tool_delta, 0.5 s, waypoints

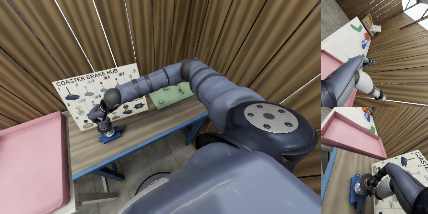R -283 535 278, -3 100 1, -100 -3 6, 12, tips 16 31 123, 16 63 125, 5 53 122, -10 43 56, -22 42 51. L -610 181 7, -60 -7 80, 75 -40 53, 96, tips 15 12 123, 21 -106 124, 4 -106 125, -13 -107 122, -28 -104 102. Base. Head -36 55. Camera 1519, 0 82 58, 100 0 0

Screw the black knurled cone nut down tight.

R505498499500500518488t505531486i504475490m501496497r500500500l501499500 L501501499500500500500 B500500500 E501500
